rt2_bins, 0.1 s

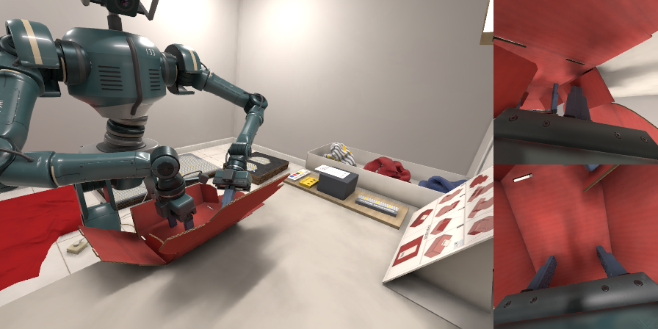R 423 -32 816, 0 17 -99, 100 4 0, 76. L 462 89 848, 42 -66 -62, 90 41 17, 0. Base. Camera 889 -302 1223, -63 69 -37, 72 69 7

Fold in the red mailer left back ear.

0 128 128 128 128 128 128 78 128 128 128 128 128 128 255 128 128 128
